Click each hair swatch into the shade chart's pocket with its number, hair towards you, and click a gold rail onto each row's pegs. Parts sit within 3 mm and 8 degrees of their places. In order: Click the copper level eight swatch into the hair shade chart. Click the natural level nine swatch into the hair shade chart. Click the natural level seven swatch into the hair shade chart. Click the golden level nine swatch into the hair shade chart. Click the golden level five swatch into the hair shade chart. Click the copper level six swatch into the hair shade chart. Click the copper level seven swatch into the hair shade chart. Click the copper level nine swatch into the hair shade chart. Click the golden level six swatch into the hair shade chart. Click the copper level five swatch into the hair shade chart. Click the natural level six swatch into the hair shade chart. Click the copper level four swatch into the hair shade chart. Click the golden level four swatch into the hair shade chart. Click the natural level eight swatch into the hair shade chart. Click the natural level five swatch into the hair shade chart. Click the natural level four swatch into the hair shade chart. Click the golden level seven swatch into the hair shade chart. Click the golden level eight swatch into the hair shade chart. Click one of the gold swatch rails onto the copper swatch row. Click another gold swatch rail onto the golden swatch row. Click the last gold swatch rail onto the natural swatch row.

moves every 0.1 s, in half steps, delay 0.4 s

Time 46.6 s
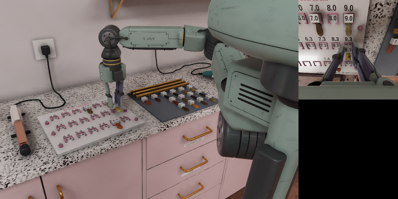C527 R468606456500600500582500558021e558547443

R500520500
R500522500
R500524500
hold
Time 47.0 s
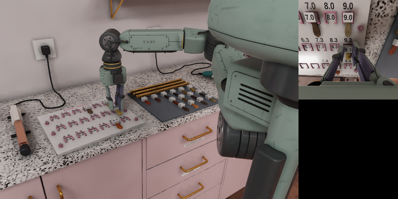C527 R469609456500600500582500557021e558549444

R500512500
R500502500500500500508
R500500500
R500498500
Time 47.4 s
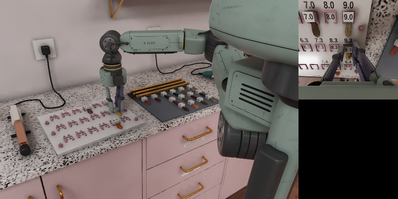C527 R469611456500600500582500558021e558550444

R500496500
R500494502500500500510
R500494500500500500506
hold
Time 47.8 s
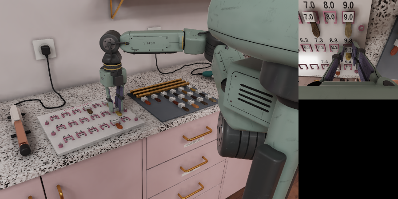C527 R469611456500600500582500558022e558549444

R500500500
hold
hold
hold
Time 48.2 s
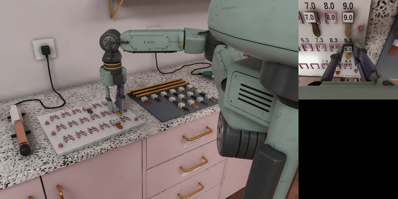C527 R469610456500600500582500558028e558549444

R500484500
R504470501500500500504
R526466504
R553474510500502500500
R579482515
R593492516
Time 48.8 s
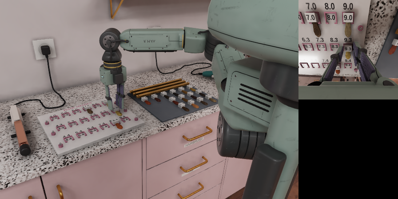C527 R469608456500600500582500558028e558549444

R599498517500502500500
R599500517
R599500517498502498500e582510473
R599500517498502498500
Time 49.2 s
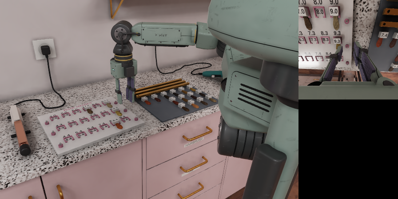C527 R478603457500600500582500557032e567546442

R599500517
R599500517500502500500
R599502517500504500500
R595506517
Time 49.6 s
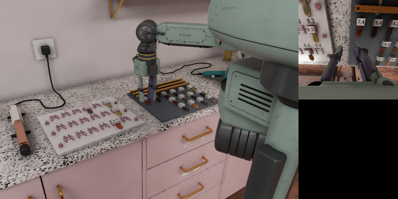C527 R501603461500600500583500556032e586546436

R581512514
R563518512498502498500
R538522506
R518524504500502500500
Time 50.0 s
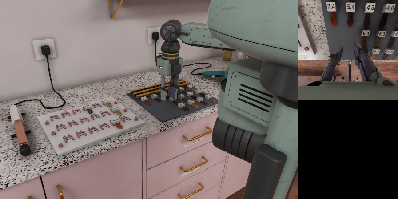C527 R523603465499600501584500554032e603548427

hold
R502504500
R500500500
hold
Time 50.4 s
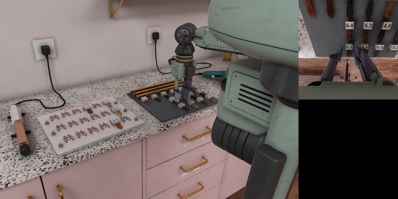C527 R534607467500600500585500553032e611551421

R500502500
R500510500
R502518500500502498500
R502518500
R500512500
hold
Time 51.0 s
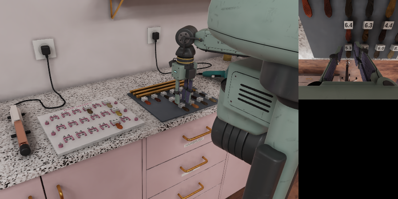C527 R534608467500600500585500553032e612552421

hold
R500500500500500500480
hold
hold
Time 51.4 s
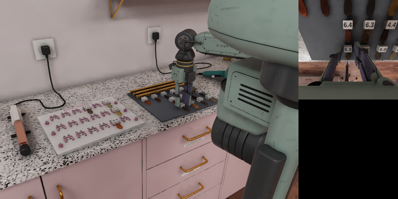C527 R535611467501600500585499552032e612553421

hold
hold
hold
hold
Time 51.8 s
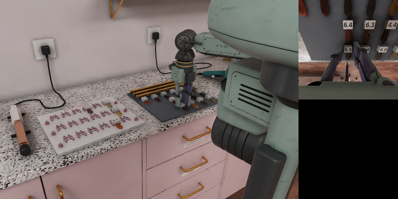C527 R534612467501600500585499552028e612553421

hold
R500484500
R497468497
R477456491
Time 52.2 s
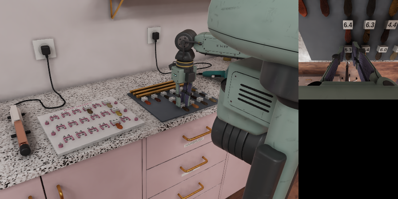C527 R534612467501600500585499552021e612553421

R454458484498498500500
R426470476
R405484467
R396494463500498500500
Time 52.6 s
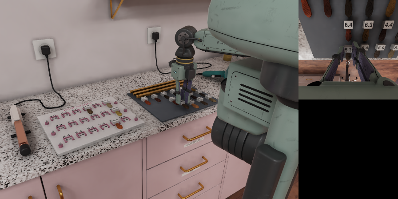C527 R534607467500600500585499552021e612552421

R396498463
R399500464
R396500463500498502500e418496539
R397500463e415498535
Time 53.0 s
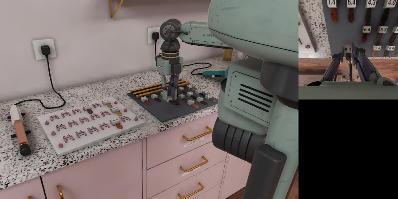C527 R517602461501600500585499553021e603547427

R399500466
R399500464502498500500
R396500463
R397500463
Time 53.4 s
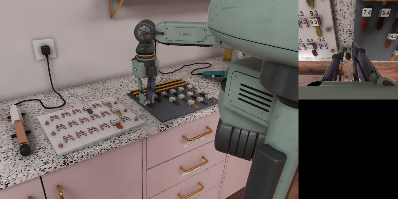C527 R498602454501600499584500554021e586544435

R397500463500498502500
R399500464
R397500463
R397502463
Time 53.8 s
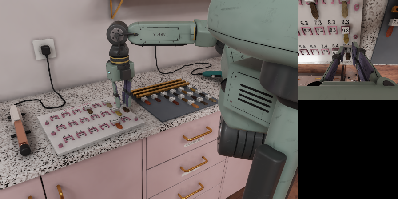C527 R474602446501600500584499555021e566543441

R399504464502498500500
R412508471
R431512477502498502500
R458520487
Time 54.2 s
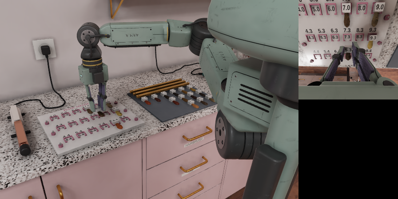C527 R452602438501600499583500556021e545543441

R481522494500498502500
R494516499
hold
hold
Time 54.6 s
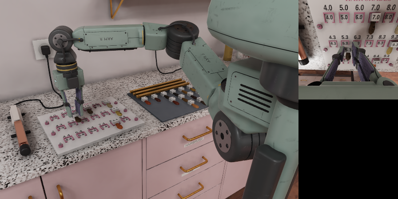C527 R435604432501600500582499557021e526544438

hold
hold
R500510500
R500518498
R500522498
